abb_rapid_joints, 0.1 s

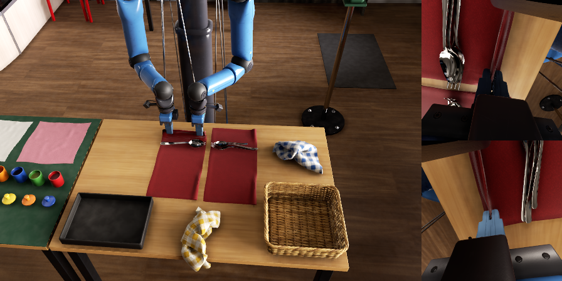R joints -32 -12 116 0 -104 -58, 315 -68 25, 0 0 -100, 100 0 0, 3. L joints -32 -12 116 0 -104 -58, 315 66 24, 0 -1 -100, -100 0 0, 8. Torso joints 686. Base. Camera 1457 268 1156, -69 -9 -72, -10 99 -3
T_ROB_R: MoveAbsJ [-32.2,-12.0,116.1,0.0,-104.1,-57.8], vmax, fine, tool0;
T_ROB_R: g_MoveTo 2.7;
T_ROB_L: MoveAbsJ [-32.2,-12.1,116.1,0.3,-103.8,-57.9], vmax, fine, tool0;
T_ROB_L: g_MoveTo 8.1;
Set_torso [685.5];
Set_base [0.0,0.0,0.0];

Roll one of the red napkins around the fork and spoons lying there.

T_ROB_R: MoveAbsJ [-31.0,-9.7,116.8,0.6,-108.8,-58.8], vmax, fine, tool0;
T_ROB_R: g_MoveTo 2.5;
T_ROB_L: MoveAbsJ [-30.9,-9.8,116.9,1.0,-108.4,-58.9], vmax, fine, tool0;
T_ROB_L: g_MoveTo 3.1;
Set_base [-0.2,-0.1,0.0];
